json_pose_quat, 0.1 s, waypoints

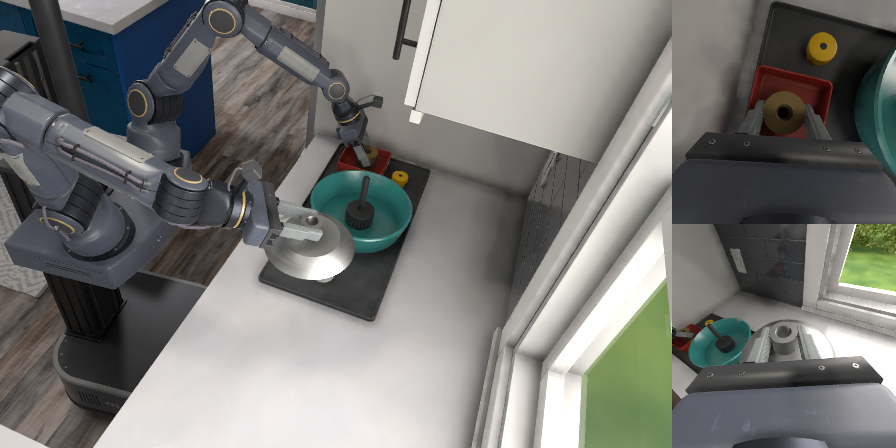R 592 -273 296, 85 38 -37, 41 -91 -1, 37. L 631 280 42, 51 1 -86, 1 -100 0, 53. Base. Camera 705 -914 955, -8 70 -71, 97 21 10
{"right": {"position": [0.592, -0.273, 0.296], "rotation": [0.120, -0.810, -0.172, -0.548], "gripper": 0.037}, "left": {"position": [0.631, 0.280, 0.042], "rotation": [0.002, -0.965, -0.005, -0.264], "gripper": 0.053}, "base": [0.000, 0.000, 0.000]}

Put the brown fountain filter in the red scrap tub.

{"right": {"position": [0.592, -0.274, 0.296], "gripper": 0.027}, "left": {"position": [0.630, 0.281, 0.042], "rotation": [0.001, -0.965, -0.004, -0.261], "gripper": 0.063}}
